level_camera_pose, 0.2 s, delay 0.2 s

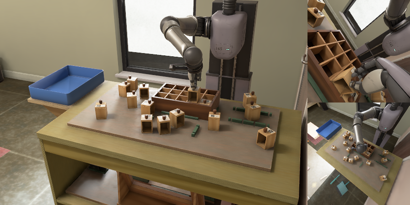R 155 564 1230, 3 100 2, 25 -2 97, 6, tips 12 29 105, 20 47 105, 6 48 105, -9 36 47. Base. Camera 721, -1 46 89, 100 3 0
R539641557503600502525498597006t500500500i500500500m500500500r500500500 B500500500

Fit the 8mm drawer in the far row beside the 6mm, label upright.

R539647557502600502526498597000t502518493i498492497m499492496
